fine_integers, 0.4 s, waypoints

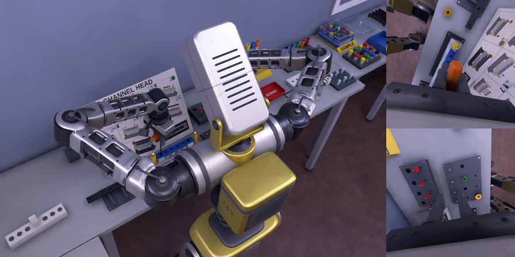R 407 -288 172, 0 0 -100, -100 -3 0, 27. L 345 72 198, 0 0 -100, 97 25 0, 15. Base. Camera -383 428 1216, 54 -37 -76, -53 -84 3
40721,-28847,17189,22572,-21847,-58,2731,34491,7154,19761,-19212,-24837,-3,1505,0,0,0

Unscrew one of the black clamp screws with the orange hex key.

40727,-28839,17200,22572,-21848,-55,2731,34684,7213,19795,-28427,-13344,-17,0,8,1,0
